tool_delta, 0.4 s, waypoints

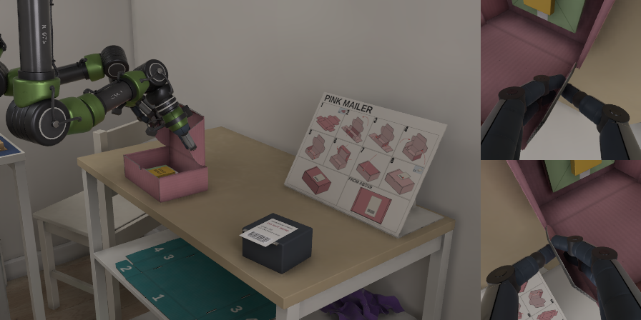R -136 527 1554, 29 78 56, -43 -41 80, 0, tips 0 -12 143, 12 -2 143, -12 9 147. L -260 527 1744, 63 78 6, -58 42 70, 0, tips 0 8 143, 12 -3 144, -12 -12 147. Base. Camera 1481, 0 35 94, 100 0 0

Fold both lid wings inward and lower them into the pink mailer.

R514506506503480530501t500520489i500488493m500474486 L516492506497480469500t500480490i500515492m500528486 B500500500
